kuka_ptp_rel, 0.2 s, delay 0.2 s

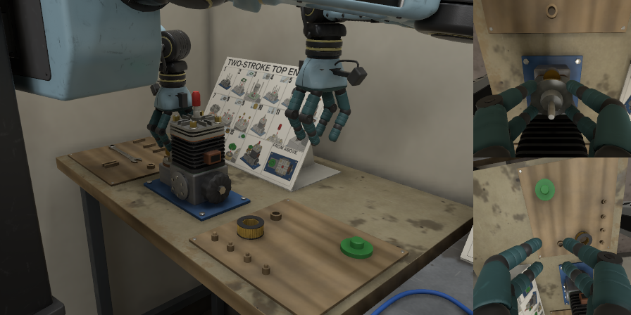R joints 69 67 -77 126 -100 89 78, 382 -234 195, 0 1 -100, -94 34 0, 26, tips 19 -20 130, 19 21 131, -19 21 131, -19 -21 131. L joints 86 42 -112 115 -103 70 63, 389 137 105, 0 1 -100, 98 -22 -1, 35, tips 19 25 130, 19 -27 131, -19 -26 130, -19 25 130. Torso joints 841. Base. Camera -278 -561 412, 74 57 -34, 61 -79 0

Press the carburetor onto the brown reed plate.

R: PTP_REL {A1 0.02, A2 -0.10, A3 0.00, A4 -0.15, A5 0.03, A6 0.03, A7 -0.06}
R: GRIP(25.3)
L: PTP_REL {A1 -0.22, A2 -0.06, A3 -0.08, A4 -0.23, A5 -0.15, A6 -0.17, A7 -0.08}
L: GRIP(20.7)
L: SET_index({index_x 0.0, index_y -1.0, index_z 0.0})
